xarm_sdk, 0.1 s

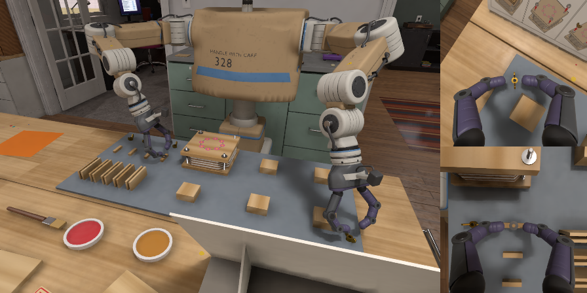R 421 -165 33, 0 42 -91, 100 -1 0, 29, tips 0 -23 130, 0 22 131. L 598 383 42, 41 28 -87, 56 -83 0, 26, tips 0 21 130, 0 -21 131. Base. Camera 1066 228 482, -82 -26 -50, -30 95 0
right.set_servo_cartesian([421.1, -164.5, 33.1, -179.8, -24.9, 89.4])
right.set_gripper_position(194)
right.move_thumb(0.0, -23.0, 130.4)
right.move_index(0.0, 22.4, 130.9)
left.set_servo_cartesian([598.4, 382.7, 41.5, 180.0, -29.8, 33.7])
left.set_gripper_position(172)
left.move_thumb(0.0, 21.2, 129.8)
left.move_index(0.0, -20.9, 130.5)
base.move(0.0, 0.0, 0.0)

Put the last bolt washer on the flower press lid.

right.set_servo_cartesian([421.3, -164.3, 21.7, -179.7, -25.4, 89.4])
right.set_gripper_position(193)
right.move_thumb(0.0, -22.9, 130.4)
right.move_index(0.0, 22.3, 130.9)
left.set_servo_cartesian([599.0, 382.7, 41.9, 179.9, -29.8, 33.8])
left.move_thumb(0.0, 21.1, 129.8)
left.move_index(0.0, -21.3, 130.4)
base.move(0.2, 0.2, 0.0)
